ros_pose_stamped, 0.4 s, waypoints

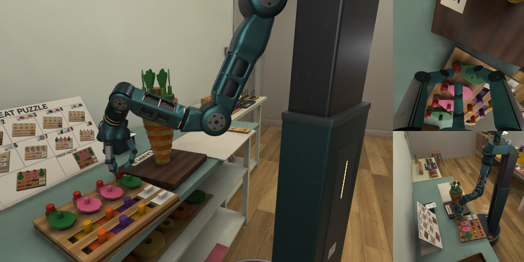R 370 332 845, 0 0 -100, -97 -23 0, 28, tips 0 -19 151, 22 13 151, -19 11 151. Base. Camera -342 604 1185, 72 -62 -30, -66 -75 -3
pose: {position: {x: 0.3701, y: 0.3319, z: 0.8452}, orientation: {x: -0.783, y: 0.622, z: 0.000, w: 0.001}}
gripper: {position: 0.0277}
thumb: {thumb_x: 0.0000, thumb_y: -0.0187, thumb_z: 0.1509}
index: {index_x: 0.0218, index_y: 0.0126, index_z: 0.1514}
middle: {middle_x: -0.0195, middle_y: 0.0113, middle_z: 0.1514}
base: {forward: 0.0000, left: 0.0000, turn_left: 0.000}

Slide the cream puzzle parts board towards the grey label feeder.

pose: {position: {x: 0.2819, y: 0.3063, z: 0.8619}, orientation: {x: -0.775, y: 0.632, z: 0.000, w: -0.002}}
gripper: {position: 0.0867}
thumb: {thumb_x: 0.0000, thumb_y: -0.0513, thumb_z: 0.1521}
index: {index_x: 0.0480, index_y: 0.0280, index_z: 0.1524}
middle: {middle_x: -0.0466, middle_y: 0.0274, middle_z: 0.1523}
base: {forward: 0.0001, left: 0.0000, turn_left: 0.000}
